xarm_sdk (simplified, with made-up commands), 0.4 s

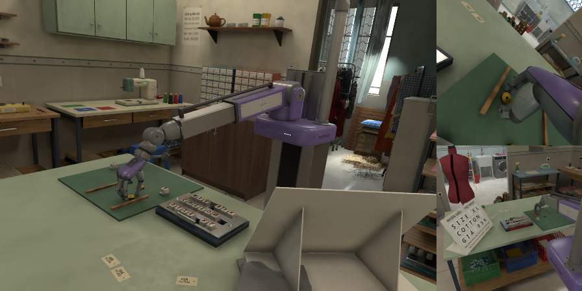R 857 -63 23, 0 0 -100, 99 13 0, 35, tips 15 22 122, 24 73 123, 6 73 123, -9 31 78, -18 32 70. Base. Camera 1357 857 518, -68 -68 -27, -72 69 8
arm.set_servo_cartesian([857.4, -63.0, 23.1, -179.8, -0.2, 97.2])
arm.set_gripper_position(324)
arm.move_thumb(15.2, 22.3, 122.2)
arm.move_index(23.6, 72.5, 122.8)
arm.move_middle(6.3, 73.1, 122.7)
arm.move_ring(-8.5, 31.3, 78.3)
arm.move_little(-18.2, 32.3, 70.2)
base.move(0.0, 0.0, 0.0)

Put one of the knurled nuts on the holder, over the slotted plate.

arm.set_servo_cartesian([857.3, -63.0, 22.6, -179.8, -0.2, 97.2])
arm.set_gripper_position(186)
arm.move_thumb(15.2, 29.0, 122.2)
arm.move_index(23.6, 64.8, 122.8)
arm.move_middle(6.3, 65.3, 122.7)
arm.move_ring(-8.4, 31.5, 77.1)
arm.move_little(-18.1, 32.8, 70.9)
